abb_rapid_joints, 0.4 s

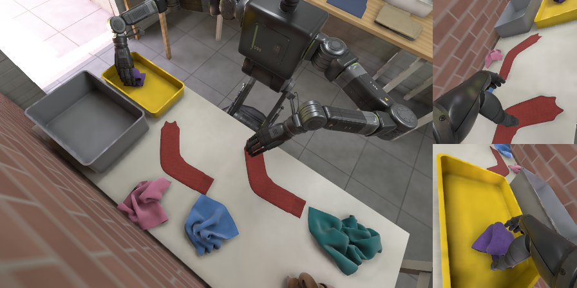R joints 21 76 -17 76 109 -68 -63, 428 -526 50, 0 0 -100, 70 72 0, 90, tips 15 -6 124, 21 99 125, 3 99 125, -13 100 122, -27 99 105. L joints 88 69 -77 123 83 -62 17, 426 208 183, 0 0 -100, -77 64 0, 89, tips 15 5 124, 21 -99 125, 3 -99 125, -12 -99 122, -27 -99 105. Torso joints 266. Base. Camera 828 231 892, -38 -20 -90, -59 80 7
T_ROB_R: MoveAbsJ [20.6,75.8,-17.2,75.6,109.2,-67.5,-63.2], vmax, fine, tool0;
T_ROB_R: g_MoveTo 90.1;
T_ROB_R: Set_thumb [15.2,-6.0,124.4];
T_ROB_R: Set_index [21.5,99.4,125.4];
T_ROB_R: Set_middle [3.5,98.9,125.1];
T_ROB_R: Set_ring [-12.9,99.6,121.9];
T_ROB_R: Set_little [-27.5,99.0,105.2];
T_ROB_L: MoveAbsJ [88.3,68.6,-76.9,123.3,83.0,-62.1,16.6], vmax, fine, tool0;
T_ROB_L: g_MoveTo 89.5;
T_ROB_L: Set_thumb [14.6,5.4,124.0];
T_ROB_L: Set_index [20.8,-99.3,125.2];
T_ROB_L: Set_middle [3.5,-98.9,125.1];
T_ROB_L: Set_ring [-12.3,-99.2,122.1];
T_ROB_L: Set_little [-27.3,-99.0,105.2];
Set_torso [265.6];
Set_base [0.0,0.0,0.0];

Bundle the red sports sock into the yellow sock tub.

T_ROB_R: MoveAbsJ [23.7,78.4,-15.8,77.5,109.6,-71.5,-59.6], vmax, fine, tool0;
T_ROB_R: g_MoveTo 89.6;
T_ROB_R: Set_thumb [15.3,-5.6,124.5];
T_ROB_R: Set_index [21.4,99.4,125.4];
T_ROB_R: Set_middle [3.5,99.1,125.1];
T_ROB_R: Set_ring [-12.8,99.8,121.8];
T_ROB_R: Set_little [-27.6,99.5,104.9];
T_ROB_L: g_MoveTo 89.3;
T_ROB_L: Set_thumb [14.7,5.2,124.1];
T_ROB_L: Set_index [20.5,-99.0,125.2];
T_ROB_L: Set_middle [3.5,-99.1,125.1];
T_ROB_L: Set_little [-27.4,-99.7,104.8];
Set_base [0.0,-0.2,0.0];
